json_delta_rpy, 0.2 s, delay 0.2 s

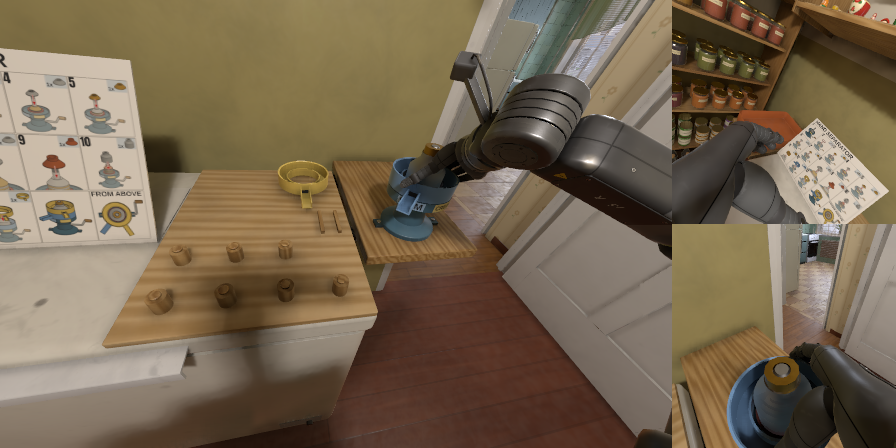R 554 -355 130, 55 24 -80, 41 -91 1, 96, tips 17 -23 117, 21 120 116, 4 118 119, -12 115 118, -28 110 98. L 257 344 423, 82 -35 -46, -40 -92 -1, 96, tips 15 12 123, 21 -106 124, 4 -106 125, -13 -107 122, -28 -104 102. Base. Head -20 24. Camera 229 -32 328, 70 -31 -64, -33 -94 10

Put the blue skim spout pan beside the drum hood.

{"right": {"position": {"x": -0.6, "y": 1.0, "z": 0.7}, "thumb": {"thumb_x": 2.2, "thumb_y": -1.7, "thumb_z": -1.3}, "index": {"index_x": 0.2, "index_y": 2.2, "index_z": -1.9}, "middle": {"middle_x": 0.4, "middle_y": 1.8, "middle_z": -1.7}, "ring": {"ring_x": -0.3, "ring_y": 1.7, "ring_z": -1.3}, "little": {"little_x": 0.0, "little_y": 2.1, "little_z": -1.1}}}
